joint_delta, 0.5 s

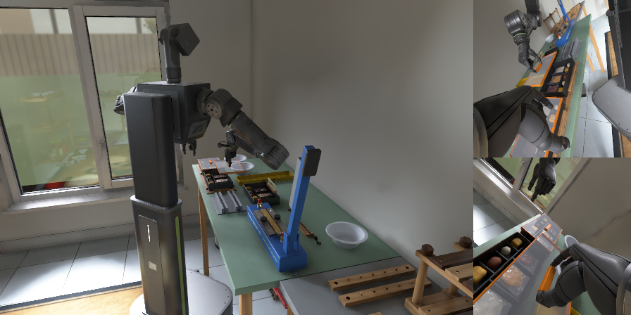R joints 20 47 -57 134 26 -66 26, 355 -82 117, -1 1 -100, 71 70 0, 30, tips 13 10 105, 13 67 105, 5 37 53, -9 36 47, -18 35 43. L joints 53 71 -82 118 99 -47 -55, 362 189 129, -5 0 -100, -2 100 0, 37, tips 13 -5 105, 13 -73 106, 5 -36 62, -8 -34 55, -18 -33 50. Torso joints 816. Base. Camera -903 -905 652, 81 50 -32, 52 -86 -2

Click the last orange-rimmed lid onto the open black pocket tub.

R442420428478354485540485t501516498i501485498m500500501r500499500l500500500 L498553545403620468350499t500500500i500500500m500500500r500500500l500500500 B500500500
